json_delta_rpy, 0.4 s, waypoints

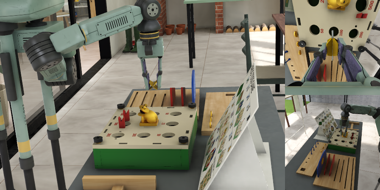R 600 -126 185, 1 0 -100, -100 -9 -1, 25. Base. Camera 876 -1640 611, -20 94 -29, 98 18 -7

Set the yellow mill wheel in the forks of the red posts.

{"arm": {"position": {"x": -68.6, "y": -93.5, "z": -9.1}, "rotation": {"roll": -0.4, "pitch": 0.4, "yaw": -3.3}, "grip": 0.19}, "base": {"forward": 0.1, "left": 0.0, "turn_left": 0.0}}
